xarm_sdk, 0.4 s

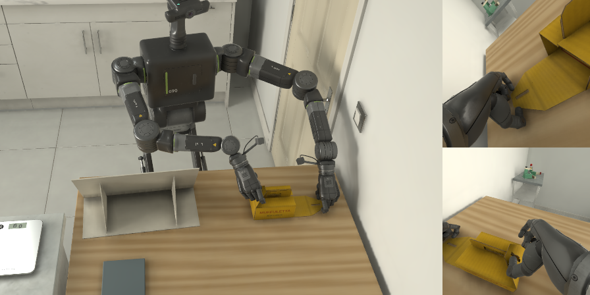R 601 172 102, 15 48 -86, 98 -17 7, 31, tips 16 15 107, 16 78 107, 6 44 74, -9 40 66, -21 39 60. L 623 416 -5, 0 1 -100, -99 17 0, 26, tips 16 -19 106, 17 -75 107, 6 -44 71, -10 -40 63, -21 -39 57. Base. Camera 1678 -385 1466, -68 24 -69, 29 95 5
right.set_servo_cartesian([601.4, 171.6, 101.5, 175.2, -30.0, 82.6])
right.set_gripper_position(272)
right.move_thumb(15.6, 15.3, 107.1)
right.move_index(16.2, 78.3, 107.5)
right.move_middle(6.0, 43.6, 74.3)
right.move_ring(-9.5, 40.1, 65.6)
right.move_little(-21.4, 38.6, 59.7)
left.set_servo_cartesian([623.5, 415.8, -4.6, 179.9, 0.3, -99.5])
left.set_gripper_position(227)
left.move_thumb(16.2, -18.8, 106.3)
left.move_index(16.6, -75.3, 106.5)
left.move_middle(6.1, -43.5, 70.6)
left.move_ring(-9.8, -40.2, 62.8)
left.move_little(-21.5, -39.1, 56.8)
base.move(0.0, 0.0, 0.0)

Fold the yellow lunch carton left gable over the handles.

right.set_servo_cartesian([601.5, 171.6, 101.4, 175.2, -30.0, 82.6])
right.set_gripper_position(275)
right.move_thumb(16.2, 15.1, 107.2)
right.move_index(16.2, 78.5, 107.5)
right.move_middle(6.0, 43.6, 74.4)
right.move_ring(-9.5, 40.2, 65.1)
right.move_little(-21.2, 38.6, 59.8)
left.set_servo_cartesian([623.2, 413.2, 13.0, 179.9, 3.4, -99.6])
left.set_gripper_position(94)
left.move_thumb(16.7, -21.8, 105.5)
left.move_index(16.9, -71.6, 106.3)
left.move_middle(6.1, -43.5, 68.5)
left.move_ring(-9.8, -41.2, 61.1)
left.move_little(-20.9, -40.2, 55.2)
base.move(-0.1, -0.2, 0.0)
